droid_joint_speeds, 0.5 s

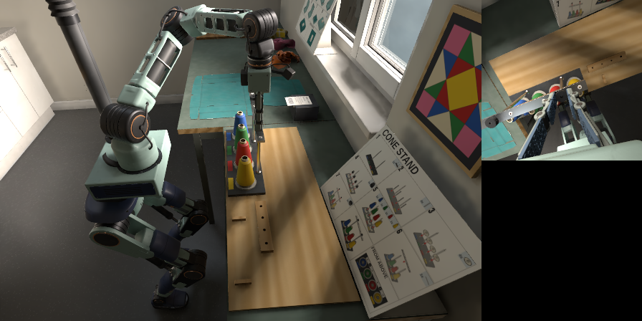R joints -63 60 -109 107 55 97 135, 435 2 249, 0 -1 -100, -12 -99 0, 26. Torso joints 278. Base. Camera 352 -696 727, 2 74 -67, 100 -6 -3

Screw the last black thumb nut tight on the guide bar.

[-0.15, -0.45, 0.27, -0.01, -0.34, -0.36, -1.74, 0.70, -0.001, 0.000, 0.000, 0.000]
